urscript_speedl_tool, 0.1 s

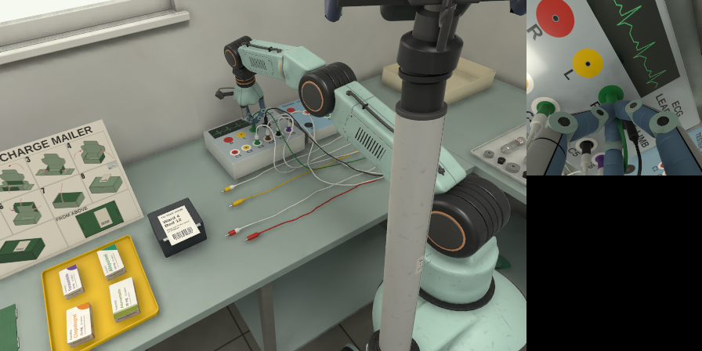R -75 669 1065, 6 99 15, 47 -16 87, 0, tips 0 -6 147, 8 2 147, -9 4 147. Base. Camera 785, -4 65 76, 100 6 0

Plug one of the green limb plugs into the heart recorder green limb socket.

speedl(in_tool([0.000, 0.000, 0.000, 0.00, 0.00, 0.00]), a=5)
rq_move(255)
set_thumb([0.000, -0.008, 0.009])
set_index([0.011, -0.002, 0.000])
set_middle([0.000, 0.000, 0.000])
set_base([0.000, 0.000, 0.00])
